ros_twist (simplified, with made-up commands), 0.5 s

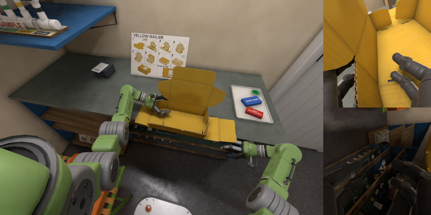R 485 -251 743, 12 81 -57, 9 56 82, 48, tips 18 -32 147, 18 32 146, -18 32 147, -18 -32 147. L 629 103 840, 9 -94 -34, -94 4 -35, 50, tips 18 33 147, 18 -33 147, -18 -33 147, -18 33 147. Base. Head 14 50. Camera 107 18 1462, 62 16 -77, 24 -97 0

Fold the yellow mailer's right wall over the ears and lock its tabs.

right_twist: {linear: {x: 0.002, y: -0.007, z: 0.141}, angular: {x: -0.01, y: 0.00, z: 0.00}}
right_gripper: {position: 0.048}
right_thumb: {thumb_x: 0.000, thumb_y: 0.000, thumb_z: 0.000}
right_index: {index_x: 0.000, index_y: 0.000, index_z: 0.000}
right_middle: {middle_x: 0.000, middle_y: 0.000, middle_z: 0.000}
right_ring: {ring_x: 0.000, ring_y: 0.000, ring_z: 0.000}
left_twist: {linear: {x: 0.000, y: 0.000, z: 0.000}, angular: {x: 0.00, y: 0.00, z: 0.00}}
left_gripper: {position: 0.047}
left_thumb: {thumb_x: 0.000, thumb_y: 0.000, thumb_z: 0.000}
left_index: {index_x: 0.000, index_y: 0.000, index_z: 0.000}
left_middle: {middle_x: 0.000, middle_y: 0.000, middle_z: 0.000}
left_ring: {ring_x: 0.000, ring_y: 0.000, ring_z: 0.000}
cmd_vel: {linear: {x: 0.000, y: 0.000}, angular: {z: 0.000}}
head: {pan: 0.00, tilt: 0.00}
